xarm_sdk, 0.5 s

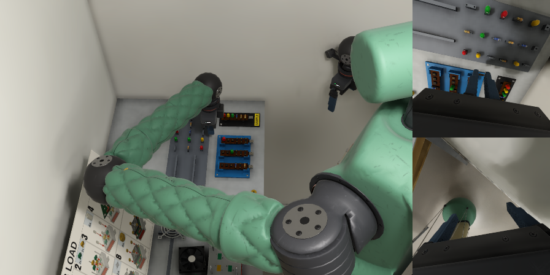R 424 -465 978, 1 1 -100, 1 -100 -1, 110. L 698 -126 913, 0 0 -100, 62 -78 0, 15. Base. Camera -105 630 2359, 44 -40 -80, -73 -68 -6
right.set_servo_cartesian([424.2, -464.7, 978.1, -179.5, -0.5, 0.6])
right.set_gripper_position(850)
left.set_servo_cartesian([698.0, -125.6, 912.5, 179.9, 0.1, 38.4])
left.set_gripper_position(113)
base.move(0.0, 0.0, 0.0)

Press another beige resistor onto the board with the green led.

right.set_servo_cartesian([424.1, -464.9, 978.2, -179.4, -0.5, 0.6])
left.set_servo_cartesian([592.7, -142.1, 908.5, 179.9, 0.1, 38.9])
left.set_gripper_position(70)
